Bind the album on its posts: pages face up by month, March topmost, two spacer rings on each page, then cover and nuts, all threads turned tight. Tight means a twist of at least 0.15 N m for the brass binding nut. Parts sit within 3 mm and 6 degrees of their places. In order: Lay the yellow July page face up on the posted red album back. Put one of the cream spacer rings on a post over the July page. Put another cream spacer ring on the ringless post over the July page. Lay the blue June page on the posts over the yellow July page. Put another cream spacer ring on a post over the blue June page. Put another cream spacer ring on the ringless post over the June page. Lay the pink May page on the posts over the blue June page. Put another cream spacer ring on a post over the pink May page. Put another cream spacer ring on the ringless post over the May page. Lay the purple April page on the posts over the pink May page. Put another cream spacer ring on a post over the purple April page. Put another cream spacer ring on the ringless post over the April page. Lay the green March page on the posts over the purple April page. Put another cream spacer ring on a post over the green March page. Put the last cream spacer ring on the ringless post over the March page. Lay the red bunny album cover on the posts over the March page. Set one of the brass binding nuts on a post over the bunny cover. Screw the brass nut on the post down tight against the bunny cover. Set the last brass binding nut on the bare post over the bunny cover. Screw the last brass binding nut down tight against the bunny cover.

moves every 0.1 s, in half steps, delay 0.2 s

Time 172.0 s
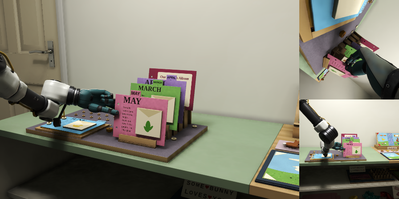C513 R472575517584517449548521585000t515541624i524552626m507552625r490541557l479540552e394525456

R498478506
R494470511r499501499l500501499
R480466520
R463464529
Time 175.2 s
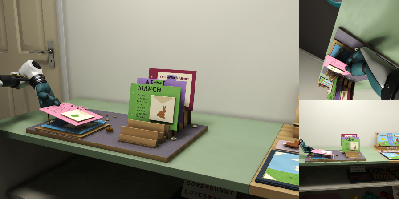C513 R410581562579510439491599505000t515541624i524552626m507553625r490543556l478542551e351540521

R498498499500498500500
R498496499
hold
hold
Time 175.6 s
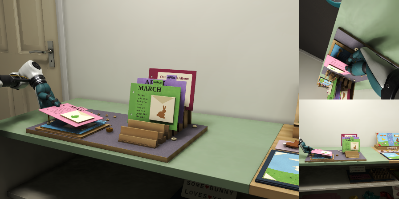C513 R410581562579511440491599505000t515541624i524552626m507553625r490543556l478542551e351540521

Rt505528487i497486494m498488493l501498502
hold
hold
Ri493487494l501498502
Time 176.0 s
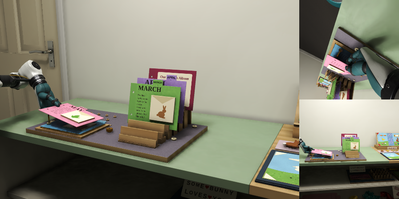C513 R410581562579511440490599505000t515540624i526551625m504552625r490543556l478541551e351540520

Rt503529486i493489495
Rm504489494l502498502
hold
hold
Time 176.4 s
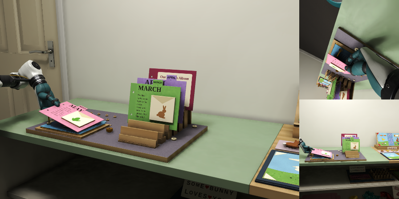C513 R410581562579511440490599505000t516540625i524552626m502551624r490543556l479539553e351540520

hold
hold
hold
R497496498
